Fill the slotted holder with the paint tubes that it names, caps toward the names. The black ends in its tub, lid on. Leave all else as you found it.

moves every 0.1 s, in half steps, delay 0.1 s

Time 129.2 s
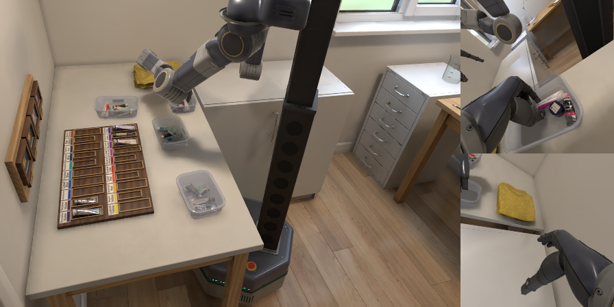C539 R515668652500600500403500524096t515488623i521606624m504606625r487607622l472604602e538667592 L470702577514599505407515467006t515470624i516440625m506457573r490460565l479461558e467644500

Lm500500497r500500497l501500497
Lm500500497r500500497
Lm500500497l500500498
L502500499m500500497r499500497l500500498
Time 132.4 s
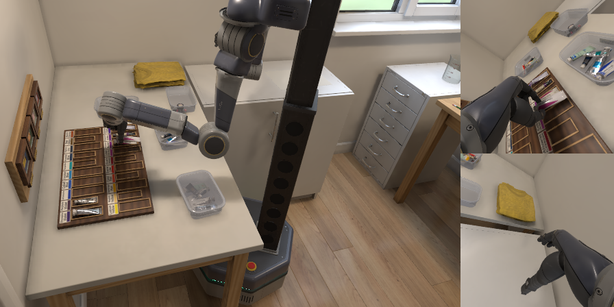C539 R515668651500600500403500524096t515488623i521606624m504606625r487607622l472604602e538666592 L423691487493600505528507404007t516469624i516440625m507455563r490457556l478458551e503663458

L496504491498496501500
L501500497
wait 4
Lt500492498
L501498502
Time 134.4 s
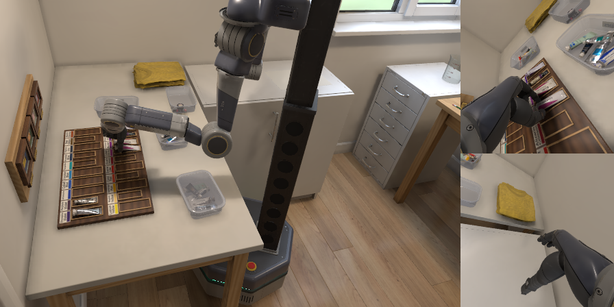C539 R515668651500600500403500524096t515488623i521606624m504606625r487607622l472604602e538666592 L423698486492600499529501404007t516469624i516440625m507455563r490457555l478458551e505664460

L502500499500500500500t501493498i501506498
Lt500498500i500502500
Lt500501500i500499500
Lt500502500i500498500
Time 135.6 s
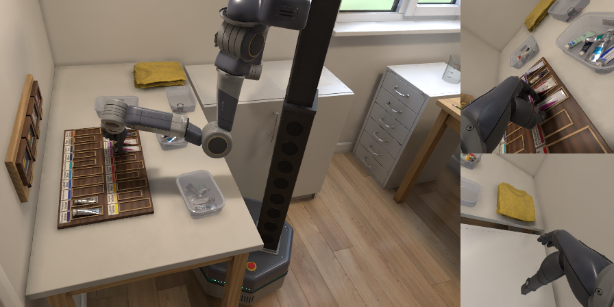C539 R515668651500600500403500524096t515488623i521606624m504606625r487607622l472604602e538666592 L423698486493600499529501404014t515474624i515432626m507457570r490460563l479460556e505664460

Lm500500502r500500502l500501502
Lm500499502r500500502l500500502
Lr500500502
hold
L503490501m500499501
L503478501
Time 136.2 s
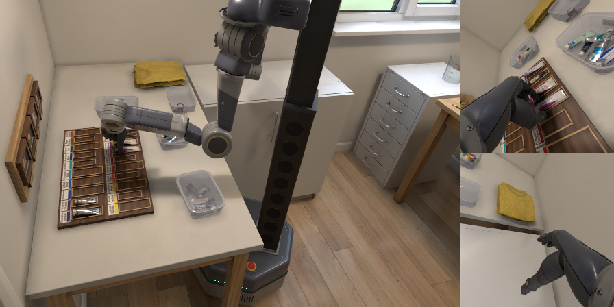C539 R515668651500600500403500524096t515488623i521606624m504606625r487607622l472604602e538666592 L423698486493600499529501404015t515474624i515432626m507457573r490460565l478461559e505664460

L502454499
L502434499
L502424499
L502426499
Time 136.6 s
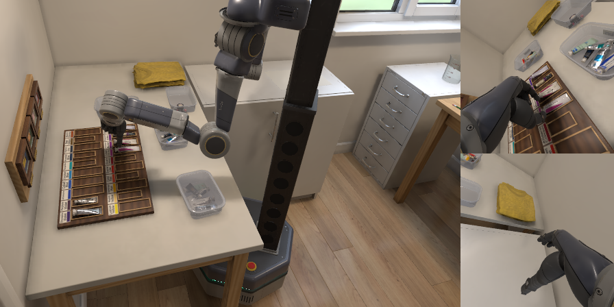C539 R515668651500600500403500524096t515488623i521606624m504606625r487607622l472604602e538666592 L423689486492600499529501404015t515474624i515432626m507456574r490460566l478461559e502663458

L502448499
L502470499
L502486499
hold
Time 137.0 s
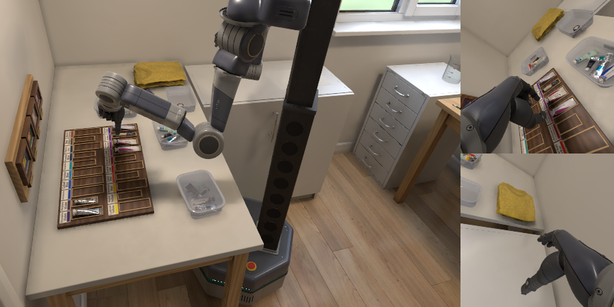C539 R515668651500600500403500524096t515488623i521606624m504606625r487607622l472604602e538666592 L423677486492600499529501404015t515474624i515432626m507456574r490460566l478461559e498661455

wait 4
L502500499
hold
hold
B500500501
B501502507
B504505520
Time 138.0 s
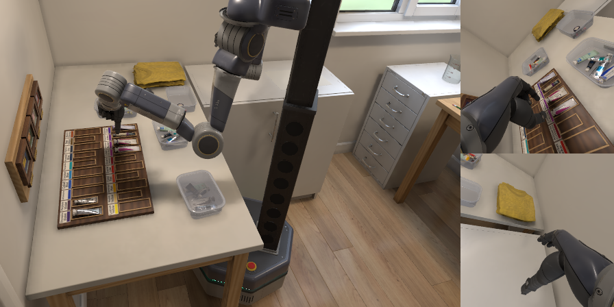C539 R515668651500600500403500524096t515488623i521606624m504606625r487607622l472604602e538666592 L423677486493600499529501404015t515474624i515432626m507456574r490460566l478461559e498661455

B507508534
R499498496500500500500 B509510547
B510513557
R501498497 B512515565
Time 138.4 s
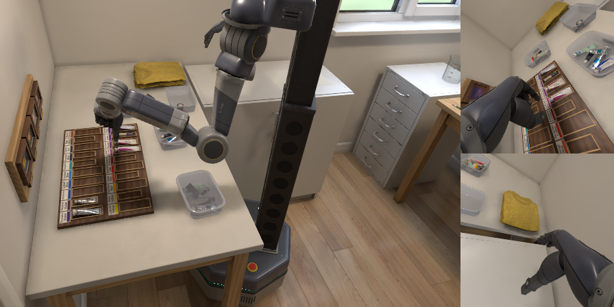C539 R496668644500600500401500512096t515488623i521606624m504606625r487607622l472604602e524666587 L425677469493600498540501408015t515474624i515432626m507456574r490460566l478461559e504661444

B513516570
B513517573
B513517572
B512516568
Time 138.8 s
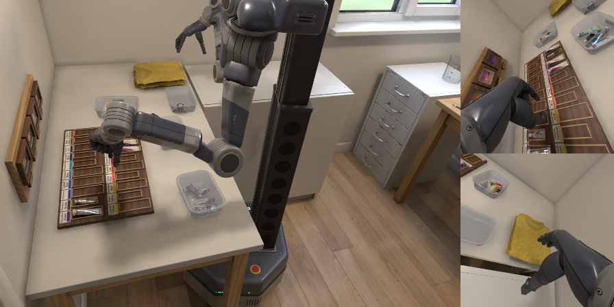C539 R465668624500600500400500490096t515488623i521606624m504606625r487607622l472604602e504666574 L432677437493600496559501419015t515474624i515432626m507456574r490460566l478461559e515661431

B511514562
B509512553
B508510541
B505507528
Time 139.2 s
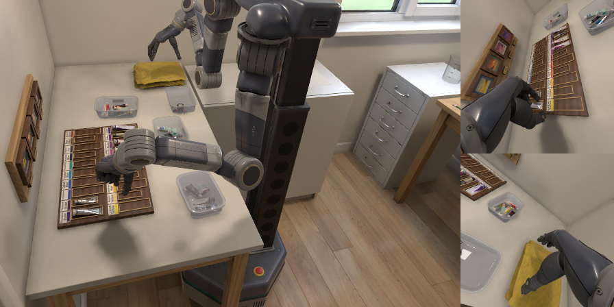C539 R443668602500600500404500473096t515488623i521606624m504606625r487607622l472604602e491666561 L444677413494600496572501431015t515474624i515432626m507456574r490460566l478461559e526661422

B503503515
R502500503
hold
hold
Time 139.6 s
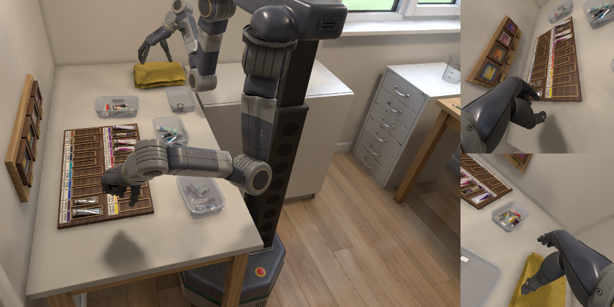C539 R438668597500600500405500469096t515488623i521606624m504606625r487607622l472604602e489666559 L448677407494600495575501434015t515474624i515432626m507456574r490460566l478461559e528661421

hold
hold
hold
hold
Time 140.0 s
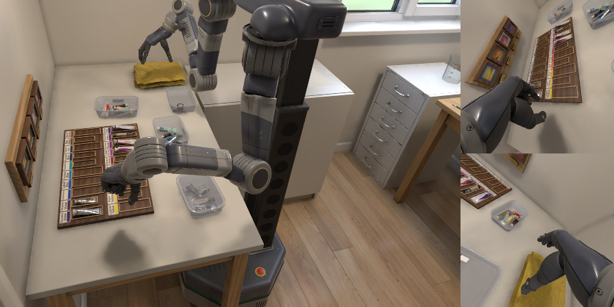C539 R439668597500600500405500469096t515488623i521606624m504606625r487607622l472604602e489666559 L447677408494600495575501434015t515474624i515432626m507456574r490460566l478461559e527661421

hold
L504498509500502500500
L506498523500506500500
L509500552500512500500
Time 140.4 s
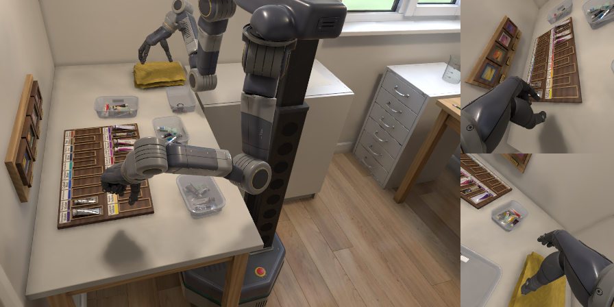C539 R439668597500600500405500469096t515488623i521606624m504606625r487607622l472604602e489666559 L448677409494600495574501433015t515474624i515432626m507456574r490460566l478461559e527662422

L512500579502520499500
L515500601502526499500
L517500614501528497500
L517498619501528497500
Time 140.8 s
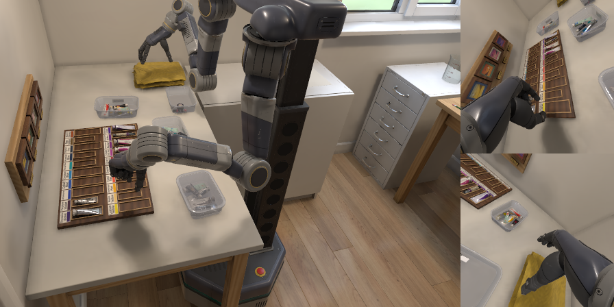C539 R439668597500600500405500469096t515488623i521606624m504606625r487607622l472604602e489666559 L450677428494600497562501422015t515474624i515432626m507456574r490460566l478461559e528664429

L518498616503530498500
L517500614503530498500
L518500616501530497500
L518498616501528497500e490500500
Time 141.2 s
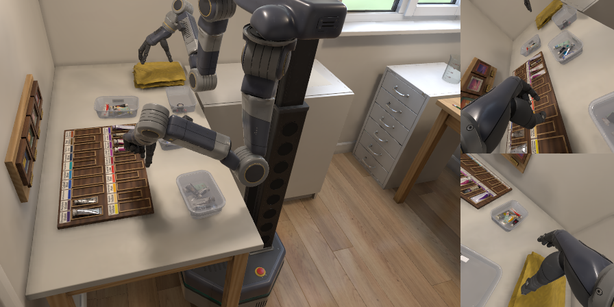C539 R439668597500600500405500469096t515488623i521606624m504606625r487607622l472604602e489666559 L453677450496600498546500411015t515474624i515432626m507456574r490460566l478461559e528666434

L518500616502528499500
L518504613502530499500
L517508614502530499500
L517520614502528496500
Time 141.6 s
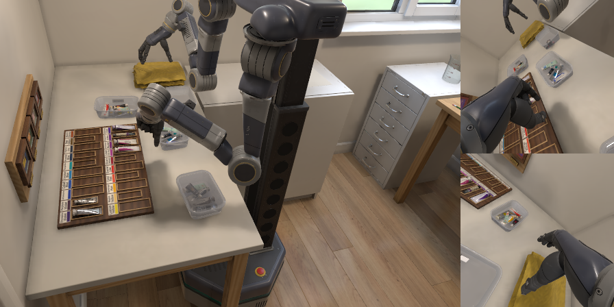C539 R438668597500600500405500469096t515488623i521606624m504606625r487607622l472604602e489666559 L457677476497600499525500403015t515474624i515432626m507456574r490460566l478461559e524665433

L517532614502528496500
L516538605502526499500
L513538590502522499500
L509526559502514499500
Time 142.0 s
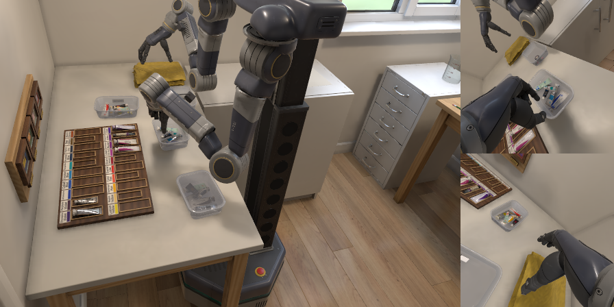C539 R438668597500600500405500469096t515488623i521606624m504606625r487607622l472604602e489666559 L460683501500600499504499400015t515474624i515432626m507456574r490460566l478461559e513663432

L506514530501508502500
L502506511
hold
hold
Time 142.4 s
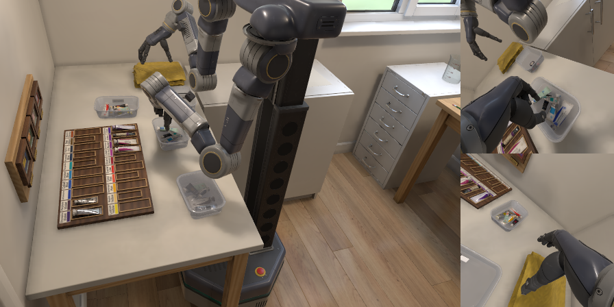C539 R438668597500600500405500469096t515488623i521606624m504606625r487607622l472604602e489666559 L461688510500600499496499400015t515474624i515432626m507456574r490460566l478461559e508662433

hold
hold
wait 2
Lt515495500i499489501m499501504r500500502
Lt538477493i500465497m498491530r500502515l501501506
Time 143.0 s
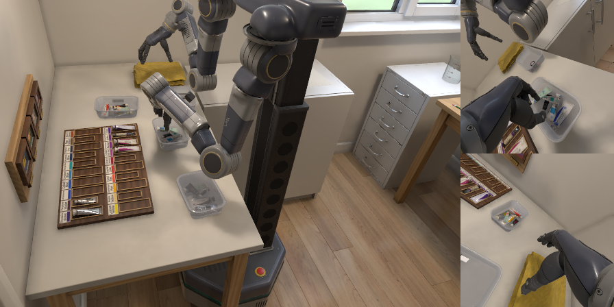C539 R438668597500600500405500469096t515488623i521606624m504606625r487607622l472604602e489666559 L461688510500600500496500400015t516474624i515431626m507456574r490460566l478461559e508662433

Lt549457478i507440483m496449551r496477547l497493530
Lt536443462i507443475m497404532r493426548l487458544
Lt503442456i509463477m500405499r492396512l479424523
Lt489463470i507484487r496420484l484426495
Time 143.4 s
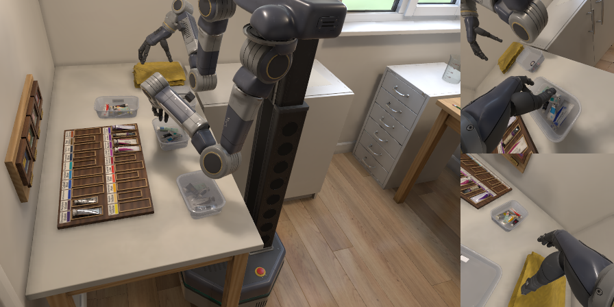C539 R438668597500600500405500469096t515488623i521606624m504606625r487607622l472604602e489666559 L461688510500600500496500400029t569435605i520375613m503408627r486437615l475453591e508662433

Lt488484488i504496496m502482487r500473487l494467490
Lt495499500i498510510m500500499r501498498l499492494
Lt497513509i491539525m499542518r501521513l500507505
Lt490527512i491571526m500588503r504570510l507539511
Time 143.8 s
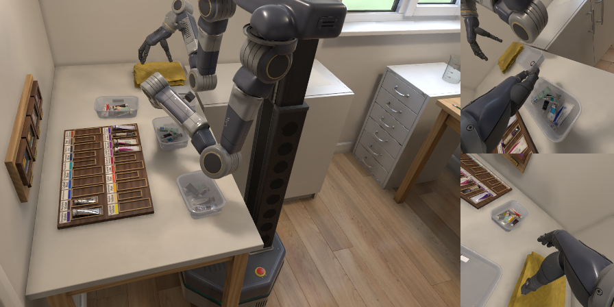C539 R438668597500600500405500469096t515488623i521606624m504606625r487607622l472604602e489666559 L461688510500600500496500400027t559399576i525362603m504352608r483363605l459386593e508662433

Lt479539508i495577513m502593467r506593476l516571491
Lt469542496i499551501m502557452r506571451l516564466
Lt476530495i501522497m502518465r503528454l518531458
Lt486516495i500506499r501503479l507505476
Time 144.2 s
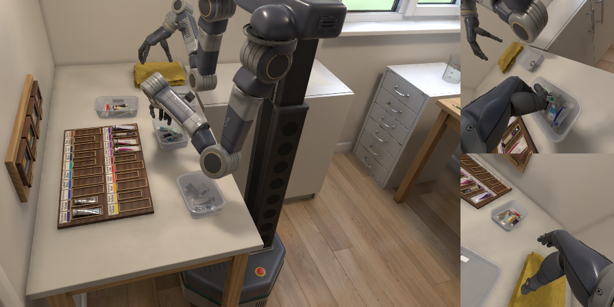C539 R438668597500600500405500469096t515488623i521606624m504606625r487607622l472604602e489666559 L461688510500600500496500400000t537437587i516443627m505453588r489457588l472456586e508662433

Lt495505498i500502500m500501496r500500493l501501491
L503498498502500499500t498502499m500501498
L500498493506500498500t498502499i500502499r500500499l500500498
L494500485513500501500i501504499
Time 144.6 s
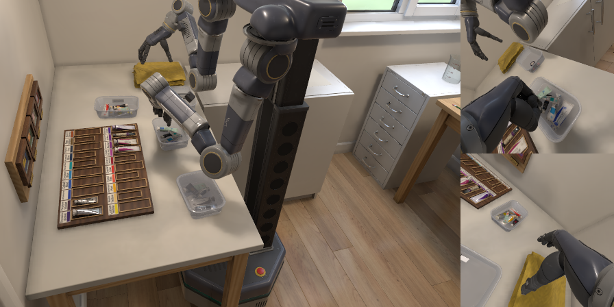C539 R438668597500600500405500469096t515488623i521606624m504606625r487607622l472604602e489666559 L461687510500600500496500400000t523453582i516448626m506456575r490460566l478461561e509662433

L489506469526500499500t498502499
L483514456539500498500t499501499
L483526456539500498500
L486536466529500500500
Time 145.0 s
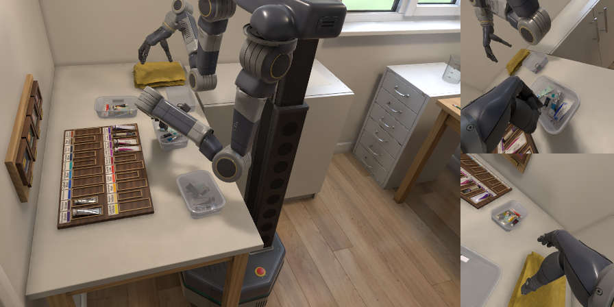C539 R438668597500600500405500469096t515488623i521606624m504606625r487607622l472604602e489666559 L458689504501598519497519402000t521456581i517452625m506457575r490460566l478461560e518665435

L493540483514500500500
L498536494506500501500
L502526499
L503512498
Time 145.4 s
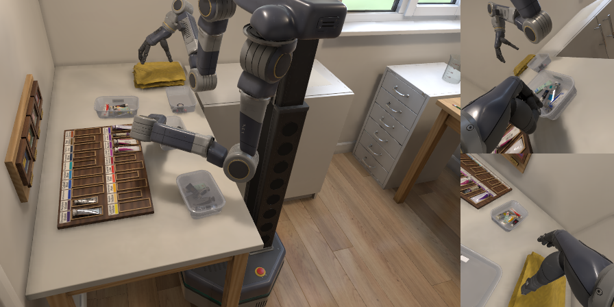C539 R438668597500600500405500469096t515488623i521606624m504606625r487607622l472604602e489666559 L456698500501594533497533406000t521456580i517452625m506457575r490460566l478461560e524666438

L506506494
L509504489
L512504485
L510502483
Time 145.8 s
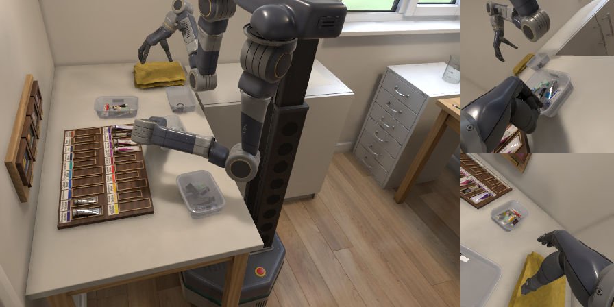C539 R438668597500600500405500469096t515488623i521606624m504606625r487607622l472604602e489666559 L457698499501594533497533406000t521455580i517452625m506457575r490460566l478461560e526666439

L506494491
L503478501e491498487
L501456502e485496481
L502444499
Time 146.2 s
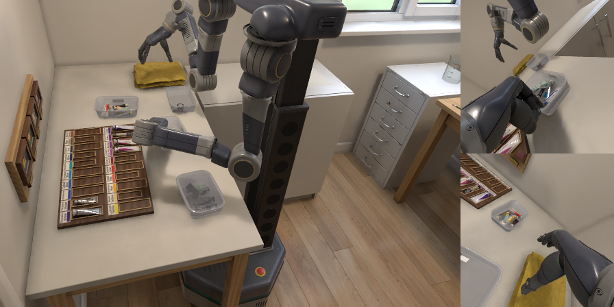C539 R438668597500600500405500469096t515488623i521606624m504606625r487607622l472604602e489667559 L458697498501594533497533406000t521456580i517452625m506457575r490460566l478461560e526666438

L502452499
L503470501
L503486501
hold
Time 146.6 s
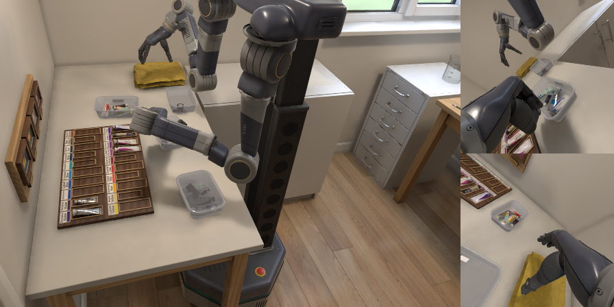C539 R438668597500600500405500469096t515488623i521606624m504606625r487607622l472604602e489667559 L458687498501595533497533406000t521456580i517452625m506457575r490460566l478461560e523666436

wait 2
Lt500500508i499492502
Lt498509529i497473504
Lt496533542i498457502
Lt495551534i499456499l501500500
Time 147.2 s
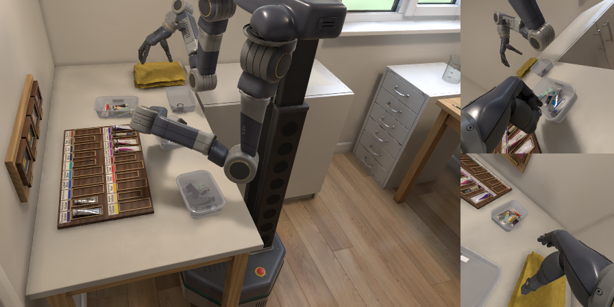C539 R438668597500600500405500469096t515488623i521606624m504606625r487607622l472604602e489667559 L458687498501595533497533406000t520456591i516444627m506457575r490460566l478461560e523666436

Lt497545515i500465495
Lt498527500
Lt499511498
hold
